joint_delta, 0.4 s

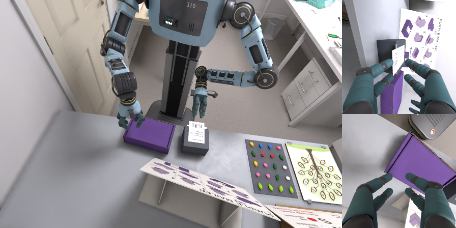R joints 42 9 -43 83 35 -101 -87, 519 -55 920, 9 8 -99, -64 77 0, 25, tips 18 -21 131, 19 21 131, -19 21 131, -19 -21 131. L joints 32 52 -113 127 -49 -103 -63, 324 208 884, 91 22 -34, 34 8 94, 22, tips 19 19 131, 19 -19 131, -19 -19 131, -19 19 131. Torso joints 767. Base. Camera 880 176 1582, -58 -11 -81, -32 94 10

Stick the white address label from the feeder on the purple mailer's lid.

R500500500501500500500499i500501500m500500501r500500500 L512493523434531563531501t500500500i500499500m500500500r500500500 B500500500
